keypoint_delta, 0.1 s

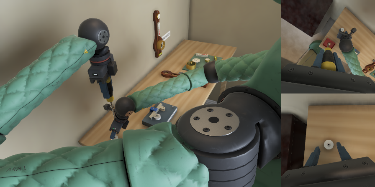R -213 789 715, -39 91 12, 30 0 96, 54. L -157 423 572, 0 100 0, 19 0 98, 29. Camera 848, -6 61 79, 99 10 0

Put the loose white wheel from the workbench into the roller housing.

R499503500 L500500500494500472505500528
